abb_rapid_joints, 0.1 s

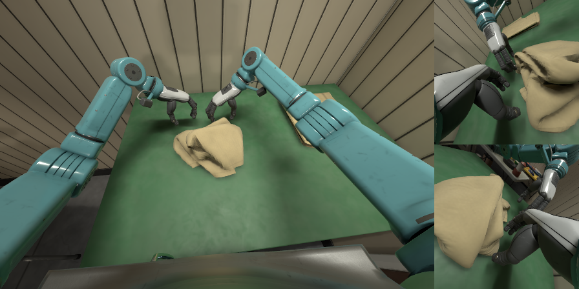R joints 80 8 -50 45 85 -87 -67, 599 -54 56, -7 0 -100, -11 99 1, 60, tips 15 9 124, 21 84 125, 4 84 125. L joints 64 20 -35 82 65 -85 -18, 582 91 79, -12 -7 -99, -52 85 0, 55, tips 15 -12 124, 21 -82 125, 4 -82 125. Torso joints 225. Base. Head -4 54. Camera 175 -5 468, 58 -4 -81, -7 -100 0
T_ROB_R: MoveAbsJ [79.9,8.0,-49.7,45.3,84.6,-87.4,-66.6], vmax, fine, tool0;
T_ROB_R: g_MoveTo 59.8;
T_ROB_R: Set_thumb [15.2,9.4,124.3];
T_ROB_R: Set_index [20.7,84.2,125.5];
T_ROB_R: Set_middle [4.1,84.2,125.2];
T_ROB_L: MoveAbsJ [64.2,19.6,-35.3,81.9,65.0,-84.7,-18.4], vmax, fine, tool0;
T_ROB_L: g_MoveTo 54.9;
T_ROB_L: Set_thumb [14.7,-12.1,123.9];
T_ROB_L: Set_index [21.2,-82.0,125.2];
T_ROB_L: Set_middle [4.1,-82.0,125.1];
Set_torso [225.0];
Set_base [0.0,0.0,0.0];
Set_head [-3.8,54.5];

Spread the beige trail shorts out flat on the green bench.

T_ROB_R: MoveAbsJ [80.3,7.0,-49.9,43.0,84.7,-87.8,-69.1], vmax, fine, tool0;
T_ROB_R: Set_thumb [15.6,9.2,124.9];
T_ROB_R: Set_index [20.7,84.4,125.5];
T_ROB_R: Set_middle [4.2,84.0,125.3];
T_ROB_L: MoveAbsJ [64.2,19.2,-35.5,81.3,65.1,-84.4,-19.0], vmax, fine, tool0;
T_ROB_L: g_MoveTo 54.8;
T_ROB_L: Set_thumb [14.7,-12.0,123.9];
T_ROB_L: Set_index [21.1,-82.1,125.1];
T_ROB_L: Set_middle [4.2,-82.2,124.7];
Set_base [-0.1,0.2,0.0];
